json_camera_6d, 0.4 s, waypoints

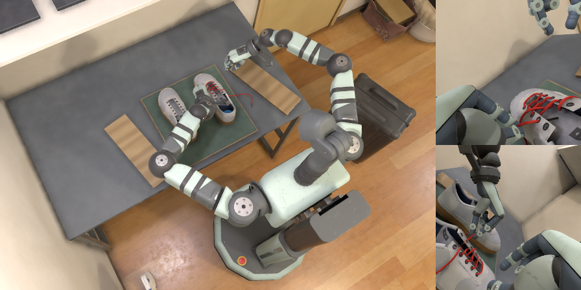R 52 -313 1535, -34 44 83, -90 12 -43, 8, tips 13 24 104, 13 54 105, 6 36 62, -8 34 56. L -49 -212 1560, 16 4 99, 43 90 -11, 0, tips 13 -36 104, 14 -44 106, 5 -37 56, -8 -35 50. Base. Camera 2260, 6 -35 -94
{"right": {"position": [0.052, -0.313, 1.535], "rotation": [0.283, 0.891, -0.355, -0.897, 0.116, -0.426], "gripper": 0.008, "thumb": [0.013, 0.024, 0.104], "index": [0.013, 0.054, 0.105], "middle": [0.006, 0.036, 0.062], "ring": [-0.008, 0.034, 0.056]}, "left": {"position": [-0.049, -0.212, 1.560], "rotation": [0.890, -0.438, -0.129, 0.426, 0.898, -0.110], "gripper": 0.000, "thumb": [0.013, -0.036, 0.104], "index": [0.014, -0.044, 0.106], "middle": [0.005, -0.037, 0.056], "ring": [-0.008, -0.035, 0.050]}, "base": [0.000, 0.000, 0.000]}

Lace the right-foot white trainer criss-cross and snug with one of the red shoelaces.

{"right": {"position": [0.052, -0.313, 1.535], "rotation": [0.283, 0.891, -0.356, -0.897, 0.116, -0.426], "gripper": 0.008, "thumb": [0.013, 0.025, 0.104], "index": [0.013, 0.054, 0.105], "middle": [0.006, 0.036, 0.062], "ring": [-0.008, 0.034, 0.055]}, "left": {"position": [-0.045, -0.213, 1.562], "rotation": [0.890, -0.437, -0.128, 0.426, 0.898, -0.110], "gripper": 0.001, "thumb": [0.013, -0.043, 0.102], "index": [0.015, -0.037, 0.103], "middle": [0.005, -0.037, 0.056], "ring": [-0.008, -0.035, 0.050]}, "base": [0.000, 0.000, 0.000]}
